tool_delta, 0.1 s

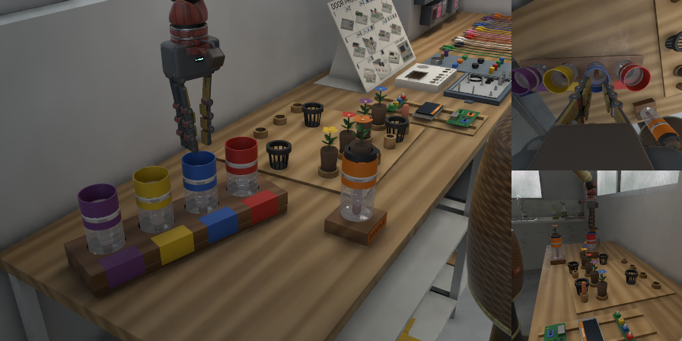R -118 419 928, 0 100 -1, 79 1 62, 24. Base. Camera 614, -1 47 88, 100 3 0

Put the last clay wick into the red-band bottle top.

R500504500500500500500 B500500500
